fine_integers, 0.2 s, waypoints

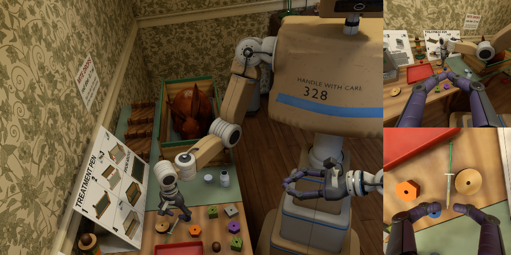R 393 -469 31, 0 0 -100, -1 -100 0, 20, tips 0 -19 130, 0 18 131. L 385 -88 338, -4 -93 -36, -99 -2 15, 0, tips 0 7 146, 0 -6 146. Base. Camera 964 -30 984, -69 -39 -61, -40 91 -12
39291,-46905,3127,31389,-234,-59,1999,0,-1856,12953,0,1802,13055,38467,-8814,33846,15366,-13616,8886,0,0,705,14565,0,-643,14624,0,0,0

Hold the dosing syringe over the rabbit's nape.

39331,-46944,2535,31383,-237,-37,2012,0,-1923,13042,0,1814,13060,38456,-8817,33851,15372,-13619,8880,0,0,435,14457,0,-334,14481,-1,-4,-2
